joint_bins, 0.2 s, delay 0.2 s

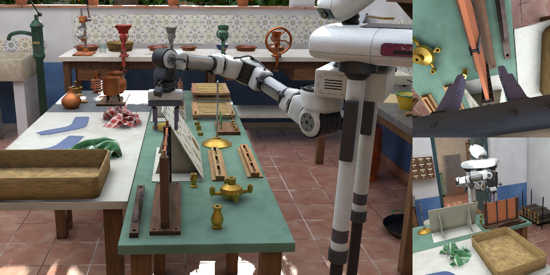R joints 31 107 -77 97 -71 100 -50, 704 173 251, 0 0 -100, 87 49 0, 55. Torso joints 569. Base. Camera -144 1582 690, 43 -86 -28, -89 -45 1

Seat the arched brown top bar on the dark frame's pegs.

104 131 121 107 126 129 130 130 128 128 128 128
